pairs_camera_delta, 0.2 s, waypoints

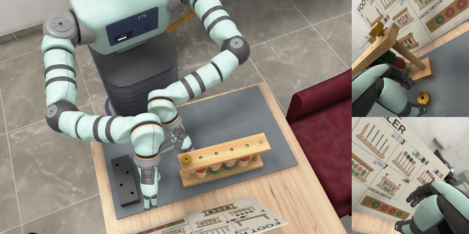R -57 207 903, 5 50 86, -10 86 -49, 40, tips 12 13 105, 18 65 105, 3 66 106. L 23 114 1113, 5 50 86, -70 -60 39, 40, tips 13 -13 105, 18 -65 105, 4 -66 105. Camera 1077, -5 -50 -86

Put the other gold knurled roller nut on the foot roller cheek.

R: position x=+1 y=+0 z=+0 thumb thumb_x=+0 thumb_y=+0 thumb_z=+0 index index_x=+0 index_y=-1 index_z=+0 middle middle_x=+0 middle_y=+0 middle_z=+0 | L: position x=+0 y=+0 z=+0 rotation rx=+0.1 ry=+0.0 rz=+0.1 grip=-1 thumb thumb_x=+0 thumb_y=+0 thumb_z=+0 index index_x=+0 index_y=+0 index_z=+0 middle middle_x=+0 middle_y=+1 middle_z=+0
